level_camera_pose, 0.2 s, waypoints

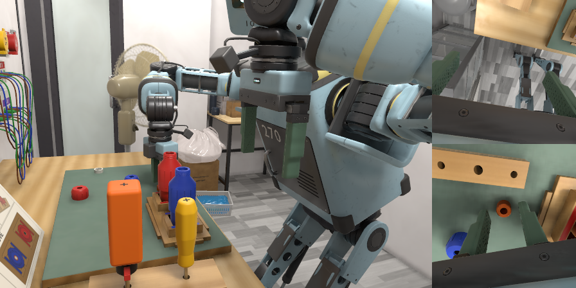R -145 335 838, 1 100 0, 66 -1 -75, 38. L 80 127 432, 1 100 0, -37 0 93, 110. Base. Camera 383, 1 25 97, 100 -5 0
R464584459501600500566499425038 L520532358501600500463500593110 B500500500

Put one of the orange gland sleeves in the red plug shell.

R464586459501600500566499425038
